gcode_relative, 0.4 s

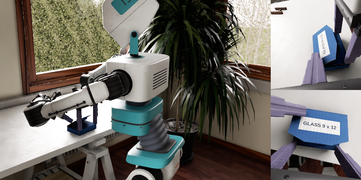R 372 -44 44, 0 0 -100, -17 -99 0, 108. L 467 -9 63, -8 -76 -64, -99 16 -6, 0. Base. Camera -539 1219 695, 42 -86 -28, -89 -45 2

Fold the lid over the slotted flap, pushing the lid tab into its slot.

T1 G91 G1 X0.0 Y0.0 Z0.0 A0.0 B0.0 C0.0 S108.0
T2 G91 G1 X3.3 Y-0.4 Z-7.0 A0.1 B0.1 C-0.3 S0.0
